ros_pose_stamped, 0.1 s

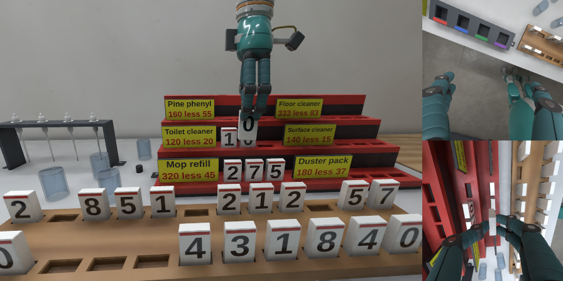R 495 -224 160, -4 2 -100, -95 31 4, 7, tips 0 -12 145, 12 12 147, -12 11 147. L 361 320 295, 0 0 -100, 0 -100 0, 126, tips 0 75 145, 12 -74 147, -12 -74 147. Base. Head -21 18. Camera 195 -34 215, 89 -34 -31, -36 -93 0
right_pose: {position: {x: 0.4955, y: -0.2244, z: 0.1603}, orientation: {x: 0.588, y: -0.808, z: -0.018, w: 0.011}}
right_gripper: {position: 0.0069}
right_thumb: {thumb_x: 0.0000, thumb_y: -0.0125, thumb_z: 0.1451}
right_index: {index_x: 0.0115, index_y: 0.0119, index_z: 0.1468}
right_middle: {middle_x: -0.0115, middle_y: 0.0111, middle_z: 0.1468}
left_pose: {position: {x: 0.3613, y: 0.3200, z: 0.2950}, orientation: {x: -1.000, y: 0.000, z: -0.002, w: 0.001}}
left_gripper: {position: 0.1261}
left_thumb: {thumb_x: 0.0000, thumb_y: 0.0751, thumb_z: 0.1454}
left_index: {index_x: 0.0115, index_y: -0.0741, index_z: 0.1465}
left_middle: {middle_x: -0.0115, middle_y: -0.0741, middle_z: 0.1465}
base: {forward: 0.0000, left: 0.0000, turn_left: 0.000}
head: {pan: -0.367, tilt: 0.314}

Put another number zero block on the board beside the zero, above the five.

right_pose: {position: {x: 0.5196, y: -0.2730, z: 0.1672}, orientation: {x: 0.589, y: -0.808, z: -0.015, w: 0.012}}
right_gripper: {position: 0.0000}
right_thumb: {thumb_x: 0.0000, thumb_y: -0.0001, thumb_z: 0.1396}
right_index: {index_x: 0.0115, index_y: 0.0026, index_z: 0.1432}
right_middle: {middle_x: -0.0115, middle_y: 0.0008, middle_z: 0.1425}
left_pose: {position: {x: 0.3612, y: 0.3201, z: 0.2951}, orientation: {x: -1.000, y: 0.000, z: -0.002, w: 0.001}}
base: {forward: -0.0002, left: 0.0001, turn_left: 0.000}
